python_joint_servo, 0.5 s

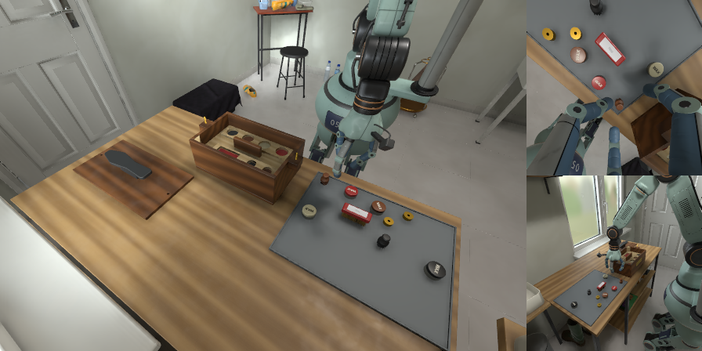R joints -13 16 122 0 30 86, 391 103 144, 6 5 -100, 29 -96 -3, 61, tips 0 -10 147, 47 27 147, -44 25 147. Torso joints 268. Base. Camera 888 145 561, -59 -36 -72, -53 85 1
arm.servo_j([-0.228, 0.278, 2.127, 0.006, 0.522, 1.500])
arm.gripper.move(0.061)
arm.move_thumb(0.000, -0.010, 0.147)
arm.move_index(0.047, 0.027, 0.147)
arm.move_middle(-0.044, 0.025, 0.147)
torso.move(0.268)
base.move(0.000, 0.000, 0.000)

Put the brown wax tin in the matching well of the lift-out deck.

arm.servo_j([-0.423, 0.354, 2.069, -0.043, 0.498, 2.108])
arm.move_middle(-0.043, 0.026, 0.147)
